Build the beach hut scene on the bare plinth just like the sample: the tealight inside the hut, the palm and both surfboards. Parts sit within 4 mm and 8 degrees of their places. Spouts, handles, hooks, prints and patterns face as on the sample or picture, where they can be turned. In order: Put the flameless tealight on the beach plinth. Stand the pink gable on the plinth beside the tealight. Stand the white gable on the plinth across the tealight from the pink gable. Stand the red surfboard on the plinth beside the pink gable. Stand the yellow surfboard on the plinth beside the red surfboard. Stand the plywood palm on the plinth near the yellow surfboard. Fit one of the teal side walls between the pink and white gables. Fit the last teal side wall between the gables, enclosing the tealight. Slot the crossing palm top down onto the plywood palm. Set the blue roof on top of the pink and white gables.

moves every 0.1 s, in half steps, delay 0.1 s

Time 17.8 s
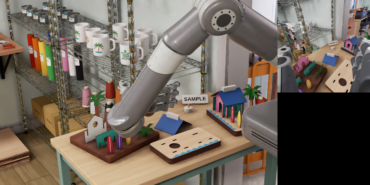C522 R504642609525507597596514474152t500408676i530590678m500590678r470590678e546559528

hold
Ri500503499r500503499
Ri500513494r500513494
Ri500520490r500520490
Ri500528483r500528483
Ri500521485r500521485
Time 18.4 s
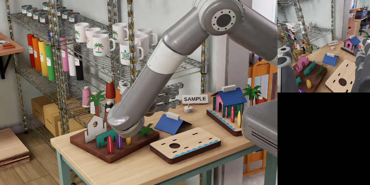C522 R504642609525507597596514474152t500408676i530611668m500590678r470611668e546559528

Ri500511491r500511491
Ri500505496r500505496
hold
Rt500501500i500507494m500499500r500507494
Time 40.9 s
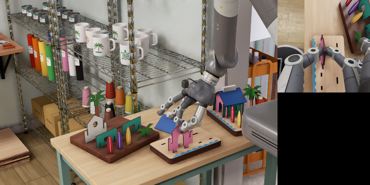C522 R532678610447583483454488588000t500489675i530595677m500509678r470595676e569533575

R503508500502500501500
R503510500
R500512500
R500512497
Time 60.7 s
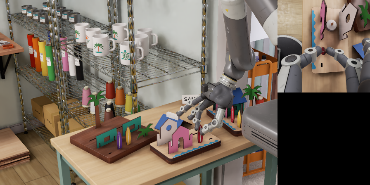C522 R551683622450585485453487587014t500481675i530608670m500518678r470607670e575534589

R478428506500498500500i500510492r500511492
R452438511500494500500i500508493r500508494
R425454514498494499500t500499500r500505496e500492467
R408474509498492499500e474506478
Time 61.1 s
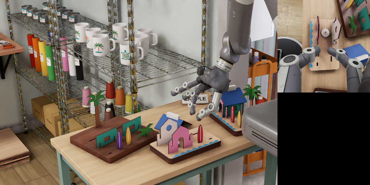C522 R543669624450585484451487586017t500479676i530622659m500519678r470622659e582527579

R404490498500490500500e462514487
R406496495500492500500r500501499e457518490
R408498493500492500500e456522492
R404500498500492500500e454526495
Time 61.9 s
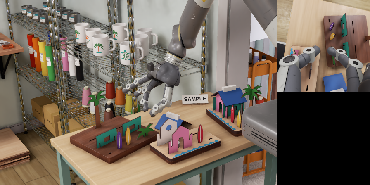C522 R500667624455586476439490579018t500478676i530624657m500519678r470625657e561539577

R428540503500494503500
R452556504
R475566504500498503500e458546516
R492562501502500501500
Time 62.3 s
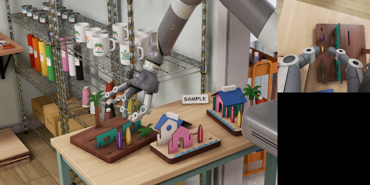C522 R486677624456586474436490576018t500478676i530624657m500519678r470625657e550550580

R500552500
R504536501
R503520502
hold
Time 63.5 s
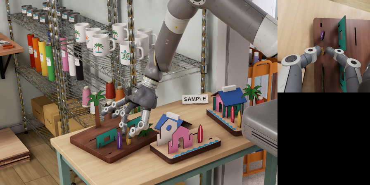C522 R486688624456586475436489576005t500484676i530624657m500513678r470625657e546555582

Rt500504500m500496500
Rt500504500m500496500
Rt500502500m500499500
Rt500508497i500497502m500486494r500497503
Rt500517491i500493506m500473485r500493506
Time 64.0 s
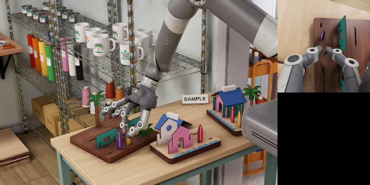C522 R486688624456586475436489576000t500487676i530623658m500510678r470624657e546555582

Rt500524486i500492506m500463477r500493506
R500492500i500492506m500465478r500492506
R500482500t500523487i500492506m500464478r500492506
R503464500t500523488i500492505r500492506
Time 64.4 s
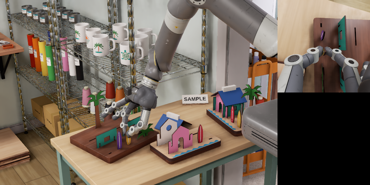C522 R485687624456586475436489576000t500489675i530615664m500509677r470616664e547554582

R507446500i500492505r500492505
R522428501i500492505r500492505
R540418503500502500500i500492505r500492505e550446477
R559420504500504500500i500492504r500492505e560442477
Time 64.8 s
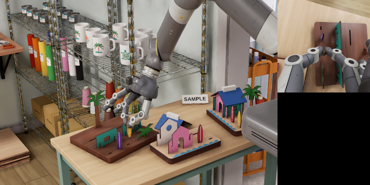C522 R489674624455586475437489576000t500489675i530605671m500509677r470606671e556544578

R573426502498506499500i500491504r500494503e569442482
R585434503498506499500e575444486
R592446507498506499500e578450489
R598464506498508499500i500498501r500497501e572460494
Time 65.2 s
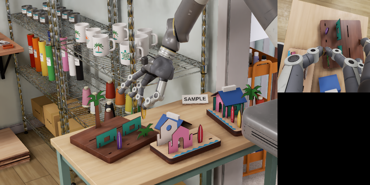C522 R508656625454586478441489580000t500489675i530596675m500509677r470599675e573531575

R601480508498508499500e564468498
R600498513498506499500i500499501r500496501
R598512516498506499500
R597530517500508497500
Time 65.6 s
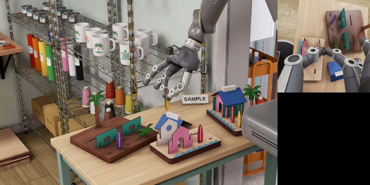C522 R528655628452586480445489583000t500489675i530595676m500509677r470595676e585525576

R596546515500508497500
R590556510500506500500
R585564506500506500500e475520544
R580570497500506497500
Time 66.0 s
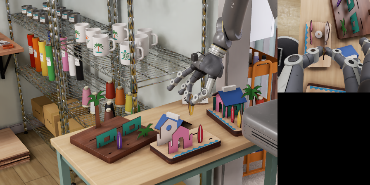C522 R548665630451585483450489586000t500489675i530595676m500509677r470594676e583528584

R568572489500504497500
R544564491
R524554495500502500500
R510538497
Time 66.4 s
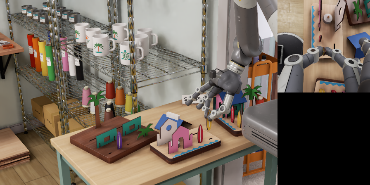C522 R561680629451586484452489587000t500489675i530595676m500509677r470594676e577535596

R504520498
R500508500
R500502500
hold
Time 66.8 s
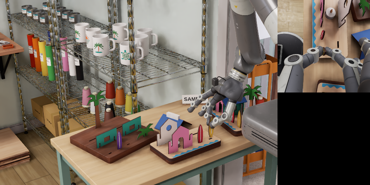C522 R561684629451586484453490587000t500489675i530595676m500509677r470594676e575537598

hold
R498502499503500500500
R498504499
R500506497503498500500
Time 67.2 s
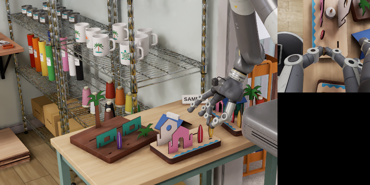C522 R561684629451586485453489587000t500489675i530595676m500509677r470594676e575537598

hold
R500504500
R499508502
R499510502
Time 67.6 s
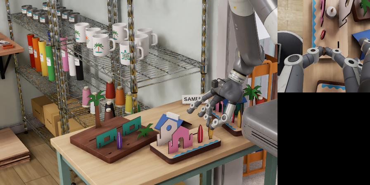C522 R561686628452586485452488587000t500489675i530595676m500509677r470594676e574538599

R500510500
R501510498
R500510500
R500510500e488510506
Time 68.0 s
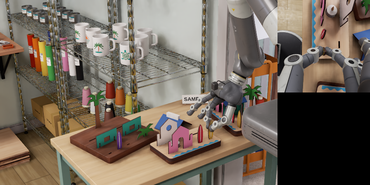C522 R561688628452586485452488587000t500489675i530595676m500509677r470594676e573540600

R500510500e488510506
R500510500e492508507
Re494508505
hold
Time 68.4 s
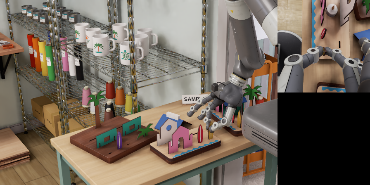C522 R561688629451586485452488587000t500489674i530595676m500509677r470594676e572541601

R500500500
hold
hold
hold
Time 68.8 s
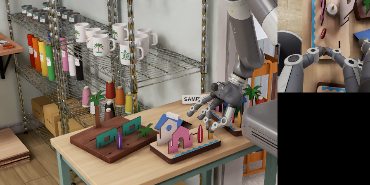C522 R561688629452586485452488587000t500489675i530595676m500509677r470594676e572540600

hold
R500502500
Rt500512495m500480491
R500500500t500499500m500499500
Rt500498500m500501500
Rt500498500m500502500
R500496500t500497499m500503499
R500490500t500493500i500509496m500507500r500509496
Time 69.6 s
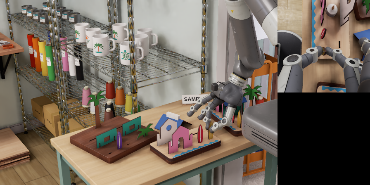C522 R561688629452586485452488587003t500486675i530595676m500512677r470594676e572540600

R500474500t500492500i500517491m500507500r500519490
R500454500t500494501i500517490
R493436502i500516489r500516489
R484424508i500514489r500513490
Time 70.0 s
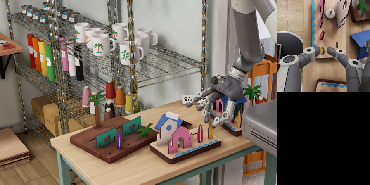C522 R560676629452586486452488587017t500479675i530615665m500519677r470615664e579533593

R464418518499498502500i500511491m500501501r500511492
R445422526499496502500
R428432529i500504497r500503498
R415444524499496502500e491496476
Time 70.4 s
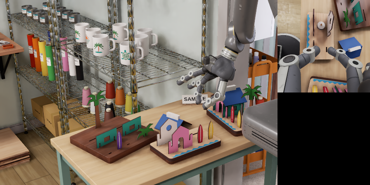C522 R549661634451586485451488586018t500479675i530624657m500520678r470624657e588526582

R407460521499494502500
R406478522499494502500
R404490525499494502500
R402496527498494503500r500501499
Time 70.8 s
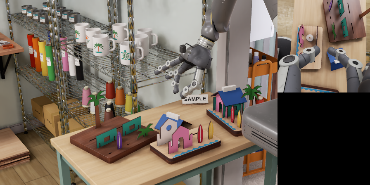C522 R529655639452586481447489584018t500479675i530625657m500520678r470624658e579529581

R402500527498496503500
R403502530500496503500e441540516
R402500531500494503500e441544516
R402500531e447544520
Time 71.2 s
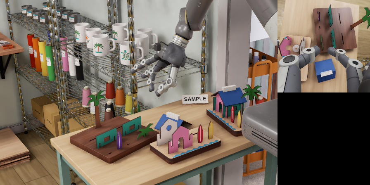C522 R504655646453585477442490581018t500479675i530625657m500520678r470623658e565538585

R403502533499496504500e450546523
R404500531499494504500
R403500533500496503500
R402500531500496503500
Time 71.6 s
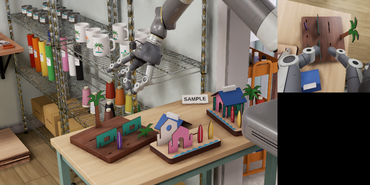C522 R482655652453585475439490579018t500479675i530625657m500520678r470623658e554549590

R403502533499496504500
R405502534499496504500
R413508533500496503500
R426516525500496503500
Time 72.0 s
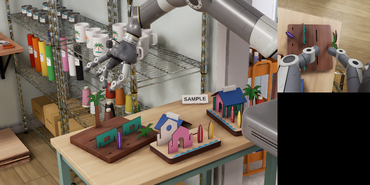C522 R464656658454584472436491577018t500479675i530625657m500520678r470623658e546564599

R446532519e475562526
R468550513e480552517
R487560508e485538514
R498558506e491526508
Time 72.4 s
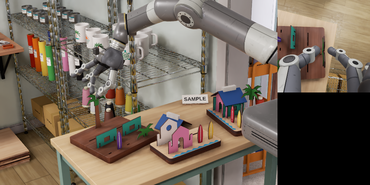C522 R455667660453584471436490576018t500479675i530625657m500520678r470623658e541577604

R502544504r500502498e494518508
R502528501e496512505
R501512498e496504499
R501506498
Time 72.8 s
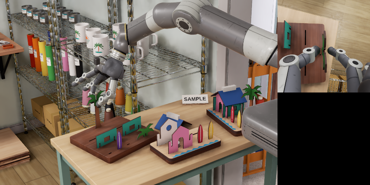C522 R455673661453583472436490576018t500479675i530625657m500520678r470623659e540580604

hold
R502500501
hold
hold
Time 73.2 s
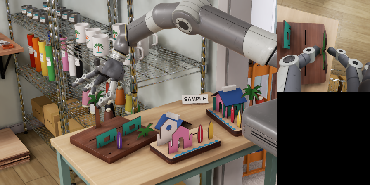C522 R455673661453583472436489576018t500479675i530625657m500520678r470623659e540579604

Rt500503501m500495500r500502498
R502502501t500504501m500494500
Rt500505500m500494499
Rt500506500m500494500
Rt500506500m500494500
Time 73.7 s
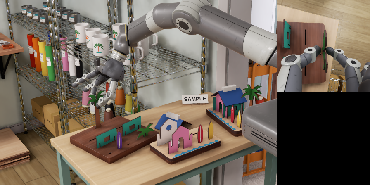C522 R455673661453583472436490576007t500483676i530625657m500513678r470622659e540580604

Rt500505500m500495500
Rt500506500m500495500
Rt500505497i500499501m500492496r500502498
Rt500514493i500494505m500477488r500499501
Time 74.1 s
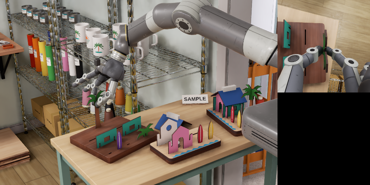C522 R455673661453583472436490576000t500487677i530625657m500511679r470622659e540580604

Rt500522488i500493506m500464478r500496504
Rt500525486i500492506m500462476r500492506
R500498500i500492506r500491507
R500492500i500492506r500492506
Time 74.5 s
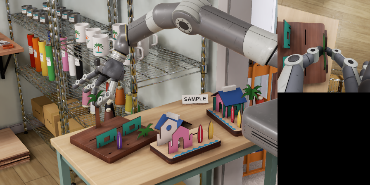C522 R455673661453584472436490576000t500488675i530617663m500509678r470616665e540580604

R500482500t500524487i500492505r500492505
R501464498i500492505r500496503
R503446500i500492505r500496502
R510428500i500492505r500496502
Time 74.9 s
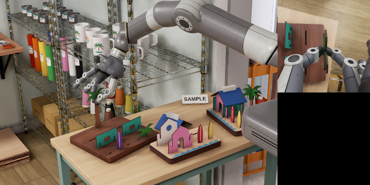C522 R455667661453583472436489576000t500489675i530607670m500509678r470608670e542575603

R521422496i500492505r500498501
R543430490498502499500i500493504r500496502
R564444485497504500500r500495502e530430467
R583464482499504502500e535428464
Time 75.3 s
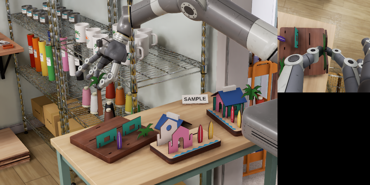C522 R462652659452583472437490577000t500489675i530598675m500509678r470603673e547562598

R595484476498506499500i500499500r500495502
R601496475500506497500r500495502
R601498475500506497500
R602500477498506499500i500498500
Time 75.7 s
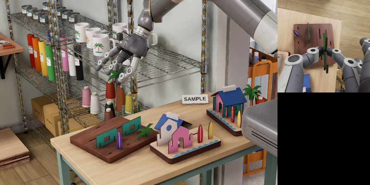C522 R486648654450583475442489581000t500489675i530596676m500509678r470596675e558546591

R602502477498504499500
R602502477500504497500e546458479
R602502477500506497500e547460478
R601502475498506499500e550462483
